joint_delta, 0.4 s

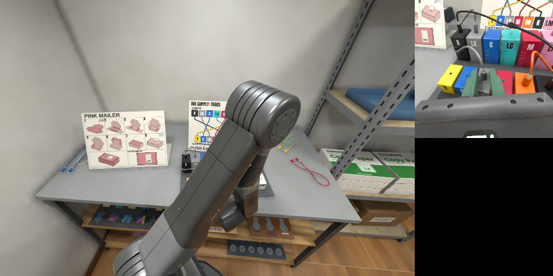R joints 93 48 118 100 66 -166, 254 -329 74, 89 -29 -35, -31 -95 1, 21. Torso joints 427. Base. Head -38 39. Camera -103 -55 681, 62 -48 -62, -61 -79 0

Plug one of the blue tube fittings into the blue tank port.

R507397526462494535509 B500500500
